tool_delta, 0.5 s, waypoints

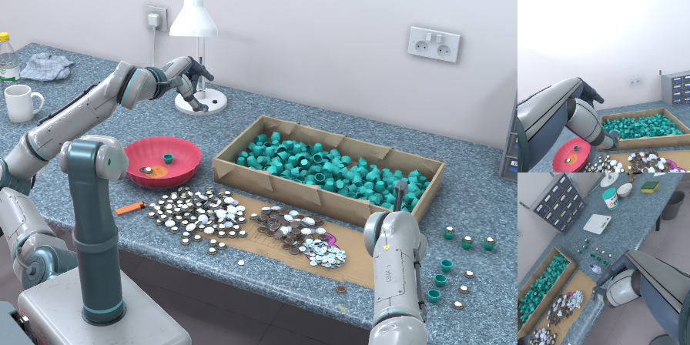R 266 893 1191, -32 48 82, 87 48 7, 0, tips 21 39 122, 21 55 121, 5 36 101, -10 36 109, -22 43 100. L -97 747 1497, 61 73 32, -12 48 -87, 38, tips 15 -9 122, 15 -87 123, 6 -36 87, -9 -31 79, -18 -32 71. Camera 1186, 1 53 84, 100 -2 0

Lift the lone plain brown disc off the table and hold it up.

R498511517504533473500t500500500i500499499m501494490r501494492l505491493 L530563606483486504482t500489500i500517501m500500500r500501499l500500500
